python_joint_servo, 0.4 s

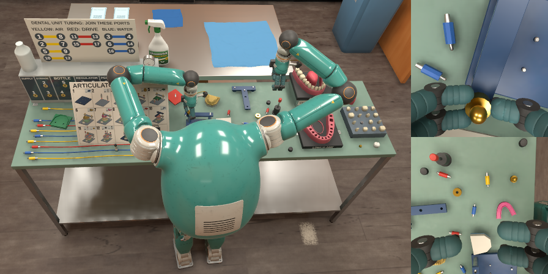R joints 87 102 -31 122 -53 113 62, 294 -330 309, 0 0 -100, -99 13 0, 30, tips 0 -24 130, 12 23 130, -12 23 130. L joints 105 43 -82 116 -86 80 -79, 365 24 75, 0 0 -100, -99 -12 0, 13, tips 0 17 129, 12 -13 130, -12 -13 130. Torso joints 461. Base. Camera -715 210 1387, 57 -15 -81, -17 -98 6
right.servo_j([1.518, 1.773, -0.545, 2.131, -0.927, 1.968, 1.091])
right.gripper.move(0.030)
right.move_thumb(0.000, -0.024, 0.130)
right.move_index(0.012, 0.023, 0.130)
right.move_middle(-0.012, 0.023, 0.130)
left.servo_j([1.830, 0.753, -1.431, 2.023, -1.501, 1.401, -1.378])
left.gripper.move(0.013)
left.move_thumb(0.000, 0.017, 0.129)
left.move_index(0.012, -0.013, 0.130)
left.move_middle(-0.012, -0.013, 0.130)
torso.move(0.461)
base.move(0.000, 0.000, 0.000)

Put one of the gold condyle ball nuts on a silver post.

right.servo_j([1.516, 1.771, -0.547, 2.132, -0.929, 1.967, 1.092])
right.move_index(0.012, 0.022, 0.130)
right.move_middle(-0.012, 0.022, 0.130)
left.servo_j([1.797, 0.757, -1.404, 2.025, -1.516, 1.423, -2.278])
left.gripper.move(0.000)
left.move_thumb(0.000, 0.014, 0.128)
left.move_index(0.012, -0.009, 0.128)
left.move_middle(-0.012, -0.009, 0.128)
